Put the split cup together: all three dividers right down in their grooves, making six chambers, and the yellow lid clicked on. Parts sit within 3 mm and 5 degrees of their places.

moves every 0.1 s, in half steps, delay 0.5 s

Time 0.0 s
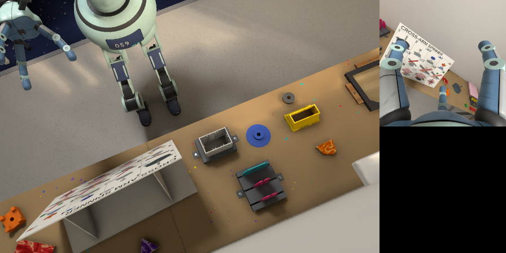C568 R405633341538522410411482458142t500418647i571541647m429541647e421577462

hold
B500501500
B501504500
B503507500
B504511500
B505515500
B506518500
B507521500
B508524500
B509526500
B510529500
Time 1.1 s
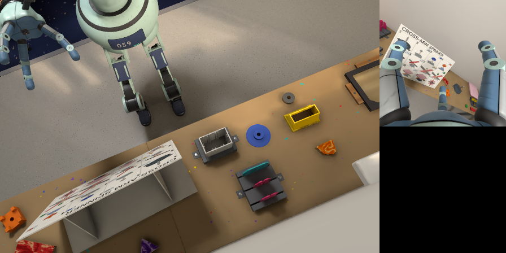C568 R410633341538522410411483458142t500418647i571541647m429541647e426577462

B511532501
B511534501
B512535500
B512536500
B512537500
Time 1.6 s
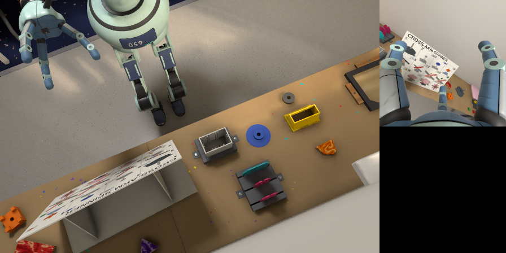C568 R422633341538522410411483458142t500418647i571541647m429541647e440577461

B513539500
B514540500
B513540500
B513539500
B513538500
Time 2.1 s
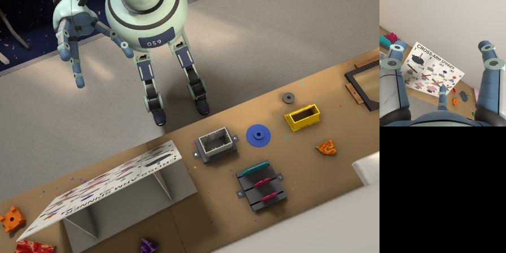C568 R442633340538522410411483458142t500418647i571541647m429541647e461577461

B513536501
B512536501
B511534500
B510531500
B510530500
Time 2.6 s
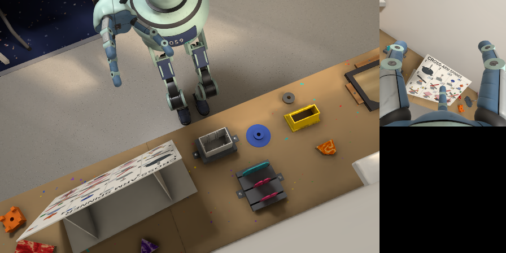C568 R465633341538522410411482458142t500418647i571541647m429541647e483577461

B509528500
B508524500
B508521500
B506518500
B505515500
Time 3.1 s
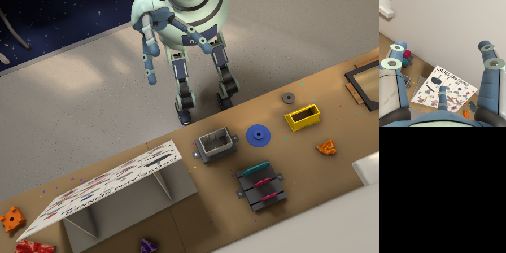C568 R484633340538522410411482458142t500418647i571541647m429541647e502577461

B504511500
B503507500
B501504500
hold
hold
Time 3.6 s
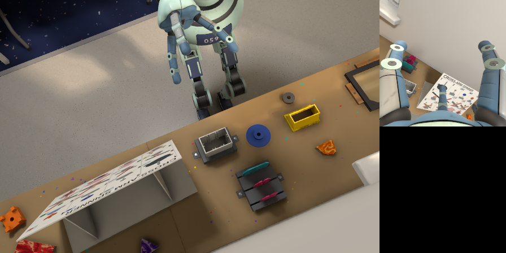C568 R497633340538522410411483458142t500418647i571541647m429541647e514577461

hold
hold
hold
hold
hold
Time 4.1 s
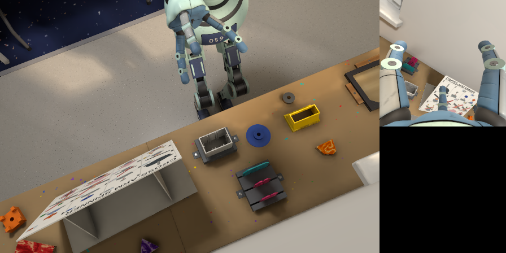C568 R500633340538522410411482458142t500418647i571541647m429541647e516577461

R508512488505504496500t500505500i495497500m505497500
R520524475513510492500t500512500i490494500m510494500
R529536462520514489500i490494500m510494500
R534542455524518487500t500509499i491495499m509495499
R536548452526522487500t500506500i491495500m509495500
R537548450526522487500t500506500i490495500m510495500
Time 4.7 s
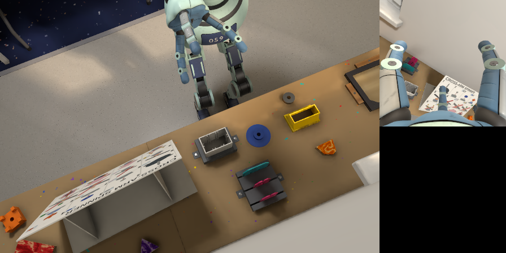C568 R500633340538522410411483458142t500418647i571541647m429541647e515577461

R537546450527522489500t500506500i490494500m510494500
R537548450527524489500t500507500i490494500m510494500
R537548453526526491500t500508500i490494500m510494500
R537546453525526493500t500508500i490494500m510494500
R537542453523528494500t500508500i490494500m510494500
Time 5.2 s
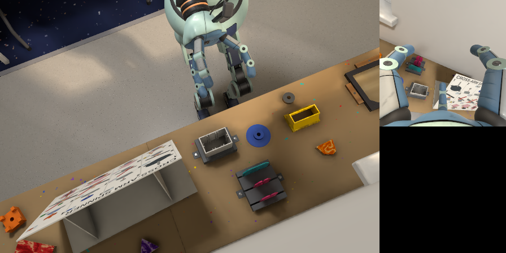C568 R508644329527537411404501472113t500433647i555532647m445532647e509577455

R535542453523528494500t500508500i490494500m510494500
R534544455521528495500t500509500i495498500m504497500
R532544457519530496500t500511500i495497500m505497500
R531544458518532498500t500512500
R530544460517532497500t500503500i494497499m506497499
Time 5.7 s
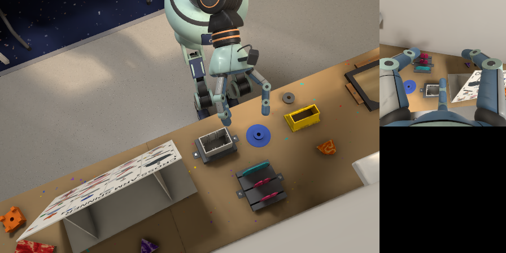C568 R518657316511556418401513496083t500445647i540523647m460523647e508579440

R529546462517532497500t500512497i482490494m518490494
R525548464517532497500t500504499i495497499m505497499
R523548467516532499500t500513497i490494496m510494496
R523548470514532500500t500498502i510505503m491506503
R522548472513532499500
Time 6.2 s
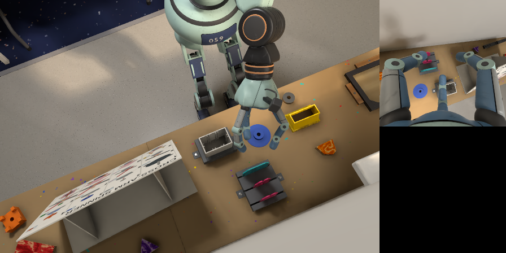C568 R526670304491571430405515527059t500460647i532518647m468518647e514586420

R519550472513534499500t500494502
R517552475513534499500
R516552477511534498500
R515552479511534498500m499500500
R513554477511534498500
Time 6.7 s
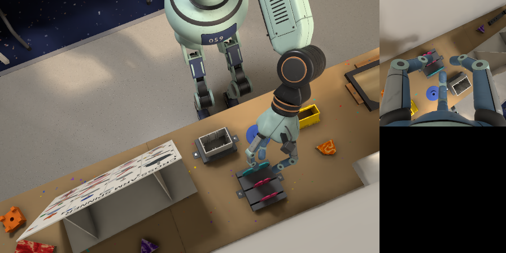C568 R532683295473581447418510557042t500468646i524514645m476514645e523600401

R512554479509534497500
R511552484508532496500
R509542487505526496500
R505528489502518497500
R502516494
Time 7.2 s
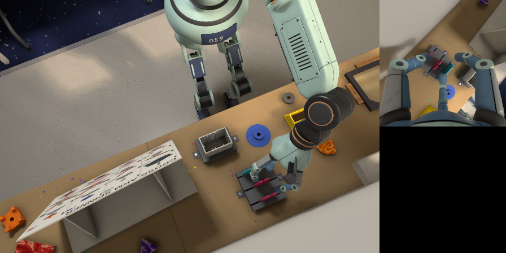C568 R536697290461586468441503581055t500464647i531517647m470518647e531621385

R500506500500502500500
hold
R500498500
hold
R499504497t500507500i494497500m505497500
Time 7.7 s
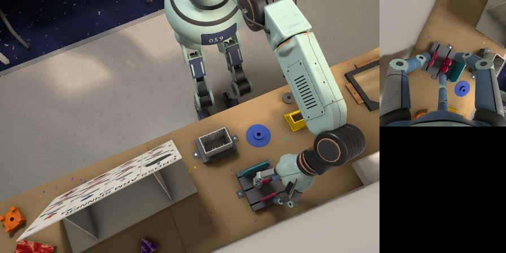C568 R539708286458589483462500593055t500464647i531517647m469518647e534640377

R502518490t500513500i489494500m511494500
R506534480t500513500i489494500m511494500
R506542485t500505498i494497498m506496498
R502538494t500514494i482490492m517490492
R501522498t500505499i494497498m505497498
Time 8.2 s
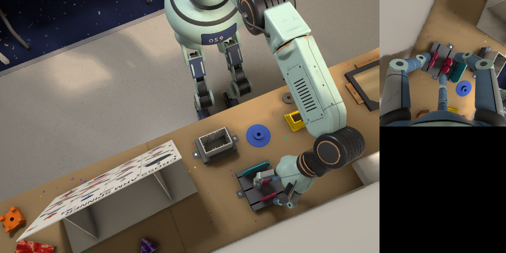C568 R539708286458589483462500593055t500464647i531517647m469518647e534640377

Rt500510497i488493495m512493495
R500502500t500494503i506504504m494504504
Ri507504504m493504504
hold
R500500500t500502501i499499501m501499501
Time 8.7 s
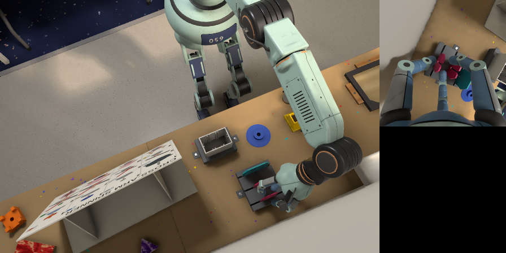C568 R540717283458589483462500593017t500482644i514508643m486508643e535651374

hold
Rt500504500m504498500
Rt500505500i496498500m504498500
Ri496498500m504498500
Rt500504500m504498500
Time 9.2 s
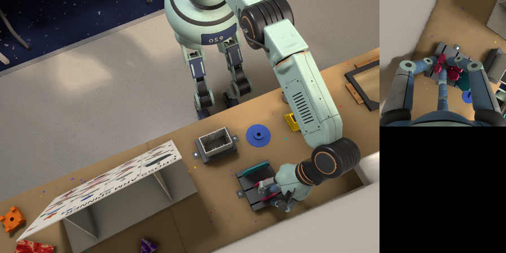C568 R540717283458589483462500593025t500479646i517510647m482510646e535650374

Rt500505500i496498500m504498500
Ri496498500m504498500
Rt500505500i496498500m504497500
Rt500499500i500499500m504497500
Ri501500500m503498500
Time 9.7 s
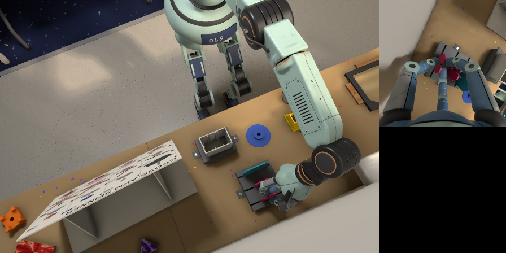C568 R540717283458589483462500593012t500486646i512507646m488507646e535650374

Rt500512494i486491491m514492491
Rt500524486i473484479m525485478
Rt500531479i466480468m532481467
Rt500528480i468481469m531481469
Rt500528480
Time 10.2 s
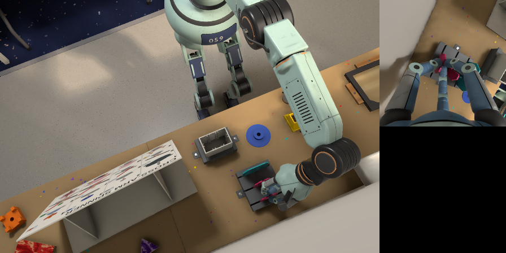C568 R540717283458589483462500593005t500488647i509506647m492505647e535650374

hold
hold
R500476500
R500452500498498503500
R500448500493490510500
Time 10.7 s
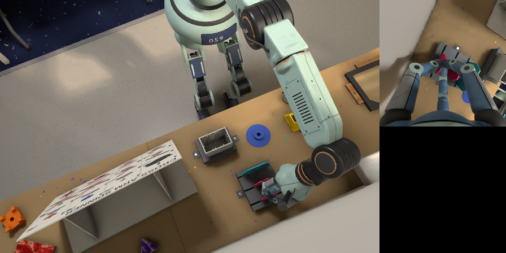C568 R540717283458589483462500593000t500492646i505504645m496504645e535650374

R502458501487484518500
R502460504485478521500
R502462504485474521500
R498462506485472519500
R496464509486472517500
R491464513489470516500
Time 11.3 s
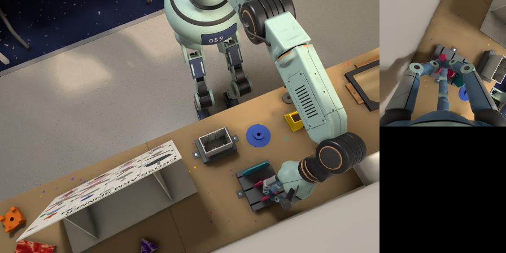C568 R539709283455586478458501591000t500492646i505504645m496504645e536641377

R489468516490468515500
R484472523492468512500
R478478528495468511500
R473486532496466509500
R472492534499464509500
